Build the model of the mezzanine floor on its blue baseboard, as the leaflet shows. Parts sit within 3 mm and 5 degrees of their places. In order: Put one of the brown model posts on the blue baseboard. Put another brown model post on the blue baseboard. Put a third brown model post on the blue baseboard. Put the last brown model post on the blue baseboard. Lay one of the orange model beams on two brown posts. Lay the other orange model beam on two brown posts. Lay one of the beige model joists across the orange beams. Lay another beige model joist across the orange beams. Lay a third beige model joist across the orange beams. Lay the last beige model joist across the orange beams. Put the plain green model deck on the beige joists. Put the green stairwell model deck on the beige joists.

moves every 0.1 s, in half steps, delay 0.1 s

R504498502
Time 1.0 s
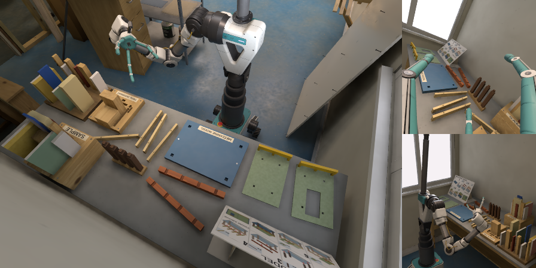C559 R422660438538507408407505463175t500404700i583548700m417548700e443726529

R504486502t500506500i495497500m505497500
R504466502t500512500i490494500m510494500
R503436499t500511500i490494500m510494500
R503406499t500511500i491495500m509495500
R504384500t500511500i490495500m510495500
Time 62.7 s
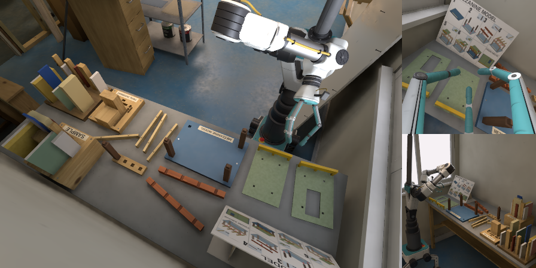C559 R581677343472559424407503536046t500471699i526515699m475515699e522593398

B503524500
B501511500
hold
hold
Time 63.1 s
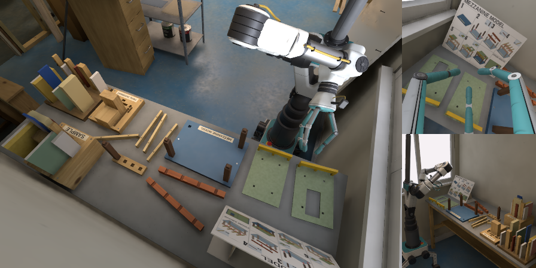C559 R590677336472559424407503536046t500471699i526515699m475515699e529593393

hold
hold
hold
hold
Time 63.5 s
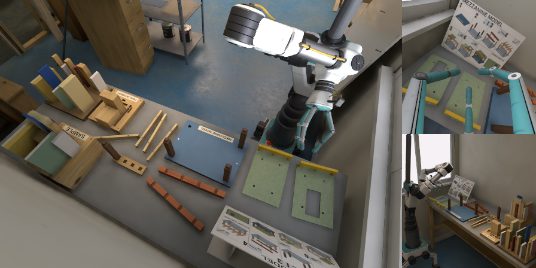C559 R588676337473559424407504536046t500471699i526515699m475515699e530593392

hold
hold
hold
hold
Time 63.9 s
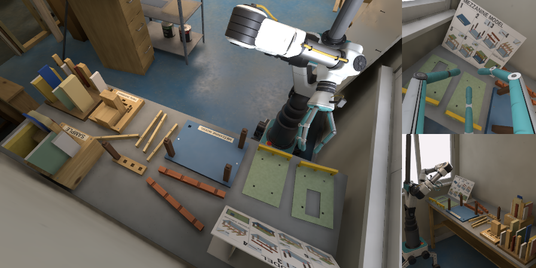C559 R589677337472559424407503536046t500471699i526515699m475515699e531593392

R502480501
R496460500
R471438500
R443430500
R408434500500502500500
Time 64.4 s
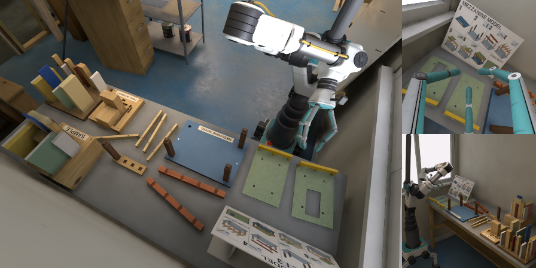C559 R587671337472559424407503536046t500471699i526515699m475514699e524591399

R383446501e378528627
R369462504
R362472508499502502500
R360482508
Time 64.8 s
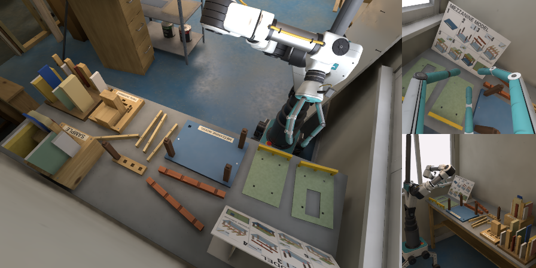C559 R568662337472559424407503537046t500471699i526515699m475514699e505597420

R359488510e403584649
R358494512501502503500e415588652
R357496514e432590654
R359500515
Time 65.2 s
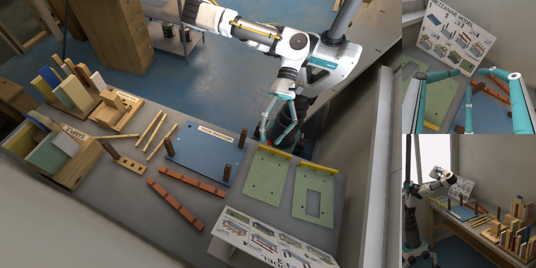C559 R548661338471559425407503537046t500471699i526515699m475514699e493606437

R358502517
R357504518500502500500
R358506521
R358506523499504502500
